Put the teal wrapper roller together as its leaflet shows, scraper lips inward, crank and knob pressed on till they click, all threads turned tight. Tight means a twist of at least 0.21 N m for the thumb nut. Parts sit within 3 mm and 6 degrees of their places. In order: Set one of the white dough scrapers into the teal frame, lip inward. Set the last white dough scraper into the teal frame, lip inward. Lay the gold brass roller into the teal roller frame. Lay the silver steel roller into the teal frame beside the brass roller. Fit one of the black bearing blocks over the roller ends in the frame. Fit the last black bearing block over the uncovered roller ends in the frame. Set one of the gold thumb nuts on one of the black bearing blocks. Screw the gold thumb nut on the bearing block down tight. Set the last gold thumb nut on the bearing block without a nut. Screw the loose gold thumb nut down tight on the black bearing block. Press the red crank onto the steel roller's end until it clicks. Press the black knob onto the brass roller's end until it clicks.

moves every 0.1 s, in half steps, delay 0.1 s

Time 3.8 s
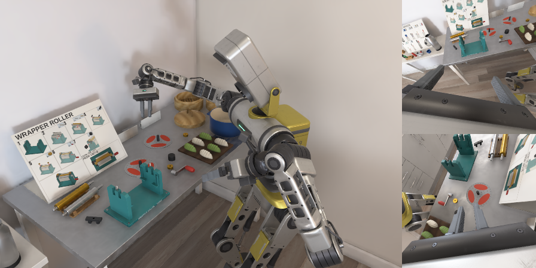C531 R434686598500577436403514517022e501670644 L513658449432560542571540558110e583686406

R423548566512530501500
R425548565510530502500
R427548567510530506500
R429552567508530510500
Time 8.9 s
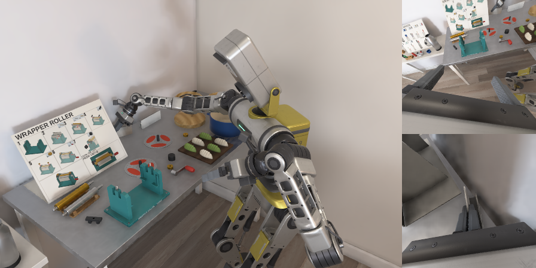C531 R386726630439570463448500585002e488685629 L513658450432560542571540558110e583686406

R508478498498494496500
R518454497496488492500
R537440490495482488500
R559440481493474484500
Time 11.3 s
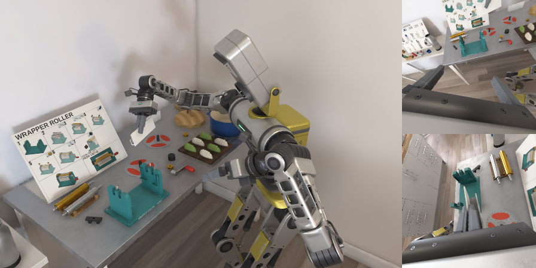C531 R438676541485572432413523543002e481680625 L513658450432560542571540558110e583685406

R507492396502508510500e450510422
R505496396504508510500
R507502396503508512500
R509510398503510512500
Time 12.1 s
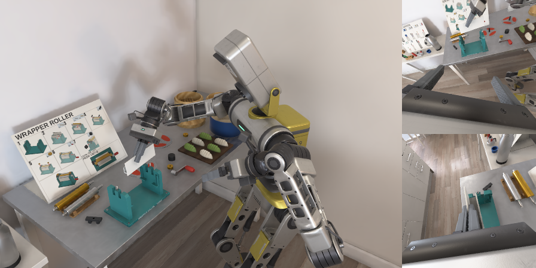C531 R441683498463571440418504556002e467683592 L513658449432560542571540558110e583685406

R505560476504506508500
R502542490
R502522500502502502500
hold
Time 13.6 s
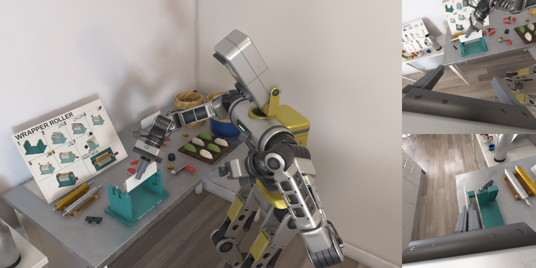C531 R441695495458571443419499559002e469689591 L513658450432560542571540558110e583685406

R500510500
R500510500
R500510500
R500510500
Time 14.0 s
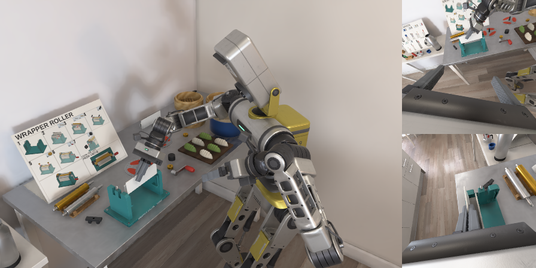C531 R441697495458571443419499559002e469690591 L513658450432560542571540558110e583685406

R500510500
R500510500
R500510500
R500510500
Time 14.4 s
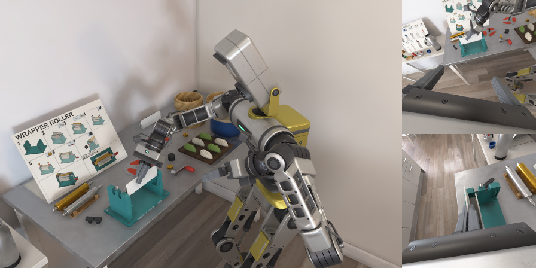C531 R441699495458571443419499559002e470691591 L513658450432560542571540558110e583685406

R500510500
R500512500
R500512500
R500510500
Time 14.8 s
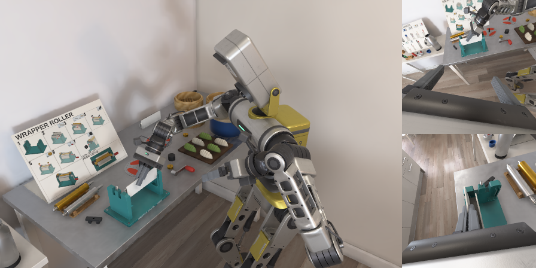C531 R441702495458571443419499559002e471692592 L513658450432560542571540558110e583685406

R500510500
R500510502
R500510502
R500510500
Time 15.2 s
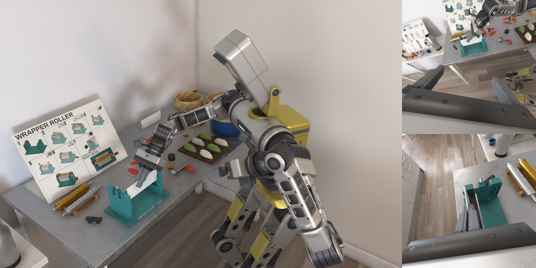C531 R441704495458571443419499559002e471693593 L513658450432560542571540558110e583685406

R500510500
R500510500
R500510500
R500510500
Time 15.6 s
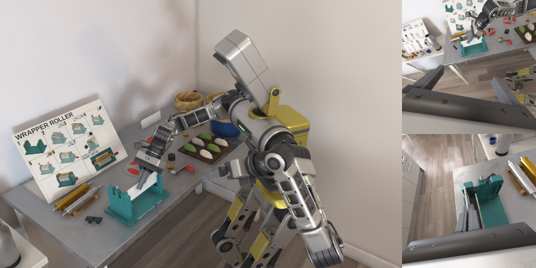C531 R441706495458571443419499559002e472694593 L513658450432560542571540558110e583685406

R500510500
R500510500
R500510500
R500510500
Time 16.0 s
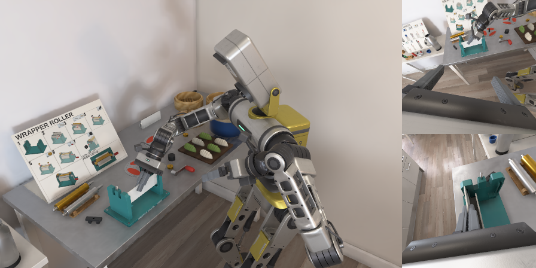C531 R441709495458571443419499559002e472695593 L513658450432560542571540558110e583685406

R500512500
hold
R500502502
R500502502
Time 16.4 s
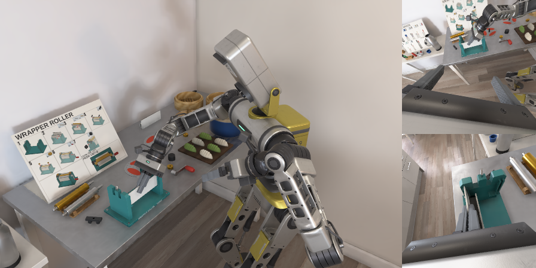C531 R441710495458571443419499559002e473696594 L513658449432560542571540558110e583685406

R500502500
hold
R500502500500500500512
hold
hold
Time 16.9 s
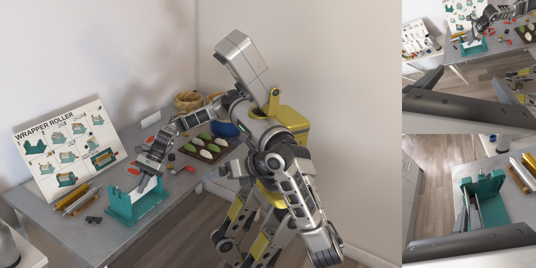C531 R441710495458570443419499559014e473696594 L513658450432560542571540558110e583685406

hold
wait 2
R508480510
R517462523
R521454529500502500500
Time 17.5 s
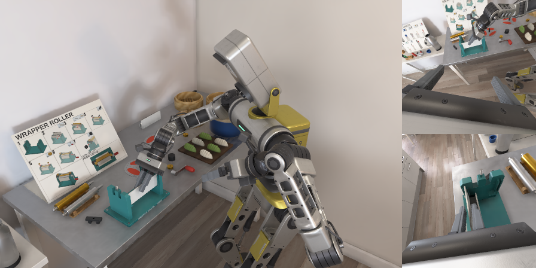C531 R443706497458570443419499559014e473694596 L513658449432560542571540558110e583685406

R517454531500506500508
R502462536500518500500
R488472545500528500500
R475482557500534500500
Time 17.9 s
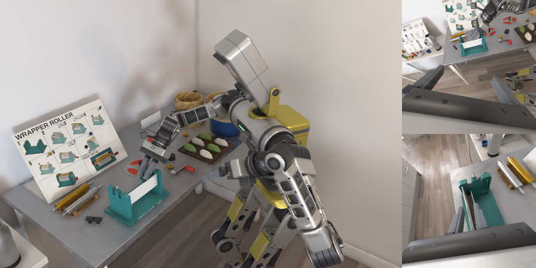C531 R444698506451570449427499569022e472691599 L513658449432560542571540558110e583685406

R465486562500536500500
R461492566500538498500
R461494570500538500500
R461496572502536500500
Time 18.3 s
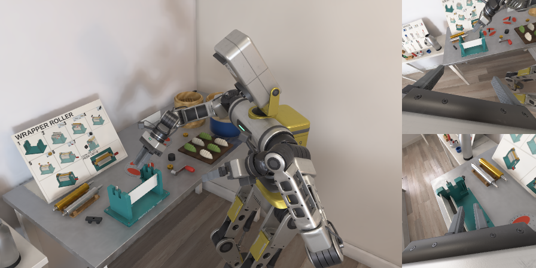C531 R436696521438570464450500586022e473690605 L513658449432560542571540558110e583685406

R460496574502536500500
R460498574500538500500
R460500574500538500500
R462500576500536500500
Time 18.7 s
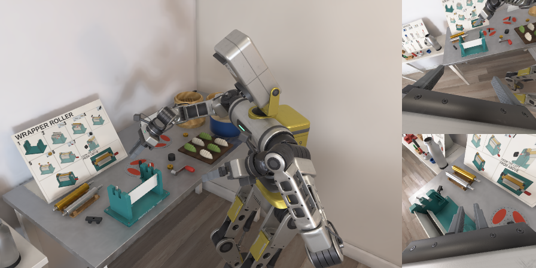C531 R428695537431570483476500597022e475688611 L513658450432560542571540558110e583685406

R464500578500536500500e509478530
R466502578500536500500e508472534
R468502579500536500500e509478528
R472502579500536500500e509482524
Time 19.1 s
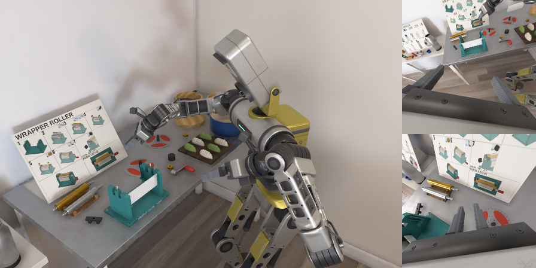C531 R420695555429571502503500600022e477684618 L513658450432560542571540558110e583686406

R472502579500538500500e507474526
R474504579502538500500e507474524
R478504579502536500500e509478522
R480504579500536500500e511478525
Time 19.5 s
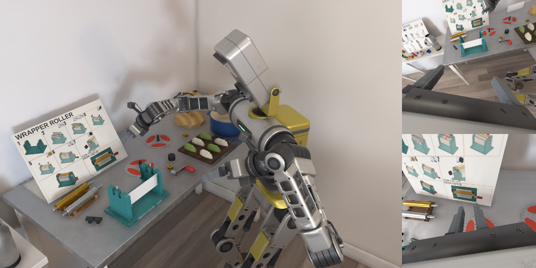C531 R415696572433570523531500595022e479678623 L513658449432560542571540558110e583685406

R482504579500536500500e509484518
R486504579500536500500e509492514
R488506578500538500500e509488516
R490506578500538500500e507478516
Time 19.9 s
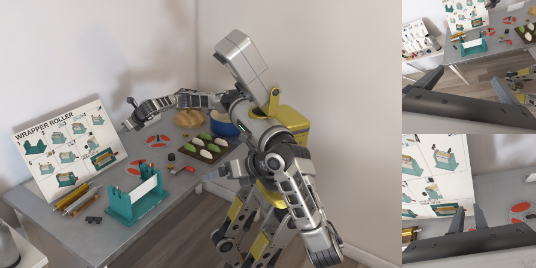C531 R412697590442571540557500582022e482675627 L513658450432560542571540558110e583686406

R492506578500536500500
R494506576500536500500
R498506576500536500500e508490510
R500506576500536500500e506484510
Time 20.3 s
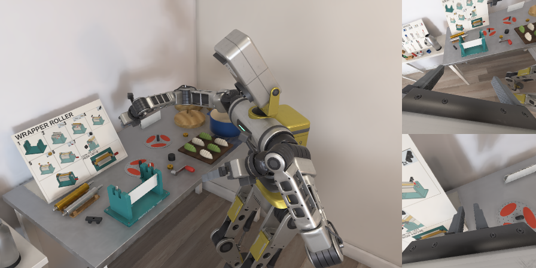C531 R411699607455571555577500563022e483672630 L513658449432560542571540558110e583685406

R502508576500536500500e506490508
R504508574500536500500e506498506
R509508572500536500500e502494504
R511508573502538500500e504498504
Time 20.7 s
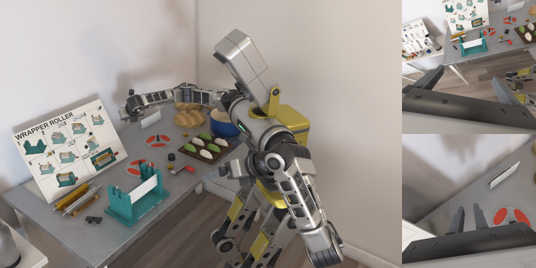C531 R412700624472571565592500540022e484670632 L513658450432560542571540558110e583686406

R513508573502538500500e504494504
R515510569500536500500e504486506
R517510569500536502500e502492504
R519510567500536502500
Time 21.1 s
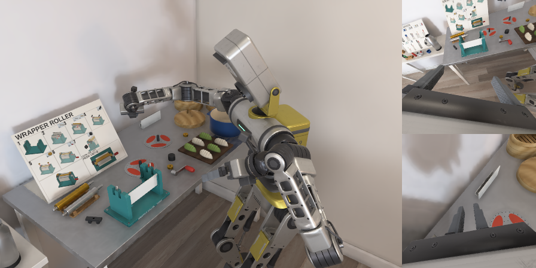C531 R416702639491570570599501512022e485669633 L513658450432560542571540558110e583686406

R521512565500536500500
R523512563500536500500
R523514561500536500500
R525514561500536500500e496490498
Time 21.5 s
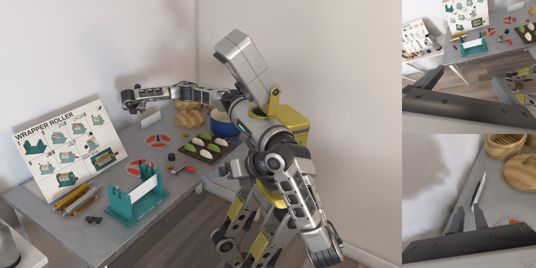C531 R421705654511571570599501484022e485669632 L513658450432560542571540558110e583686406

R527516559500536500500
R529516555500536500500
R530520549500536500500
R528522543500534500500
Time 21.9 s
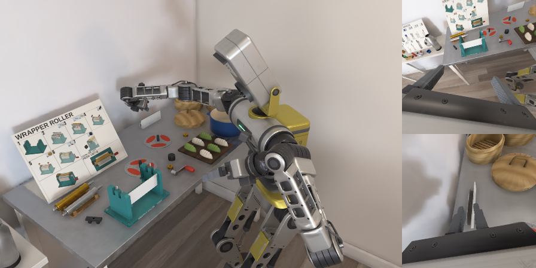C531 R427709666530571564590500457022e483669631 L513658450432560542571540558110e583686406

R524524537500530500500
R517522525500522500500
R509516512500514500500
R506508504
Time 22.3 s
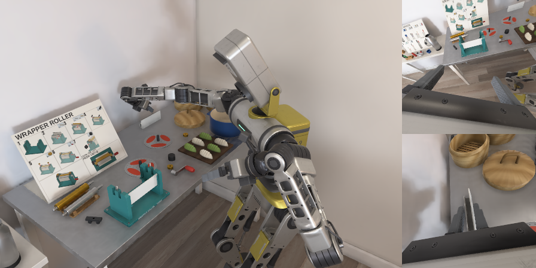C531 R432714672541571557581500441022e480670627 L513658450432560542571540558110e583686406

R502502500500502500500
hold
hold
hold
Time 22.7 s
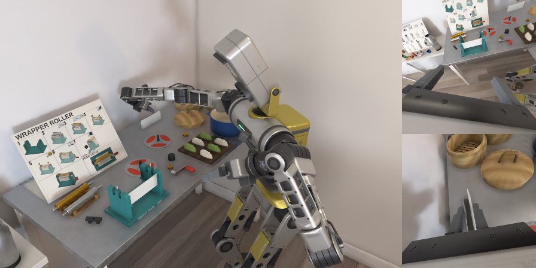C531 R432714672542571557580500441022e479670626 L513658450432560542571540558110e583686406

R508520506
R516538511
R515542515502502500500
R509536512
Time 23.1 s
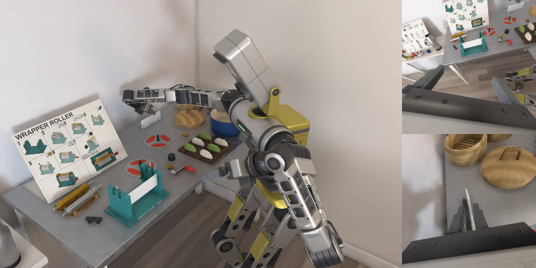C531 R434720674542570557580500440022e481672628 L513658450432560542571540558110e583686406

R508530510
R506524508
R504512506
hold
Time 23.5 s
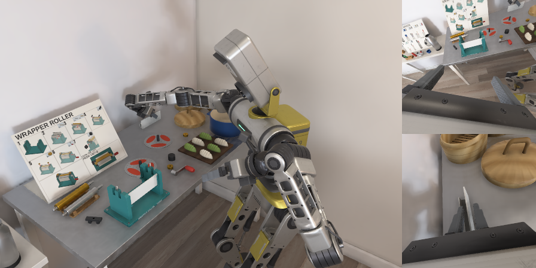C531 R436725676542570557580501440022e481674627 L513658450432560542571540558110e583686406

R500500500
R500500500500500500478
hold
hold
hold
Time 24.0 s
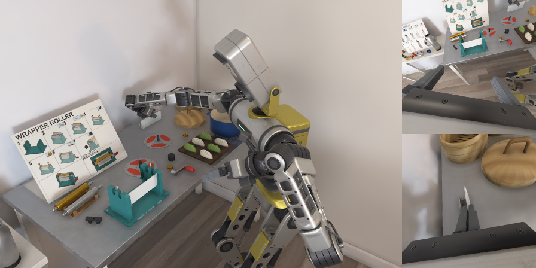C531 R436725676542570557580501440002e481674627 L513658450432560542571540558110e583686406

hold
hold
R498486498500494502500
R496472496500486502500
R496468492500476500500
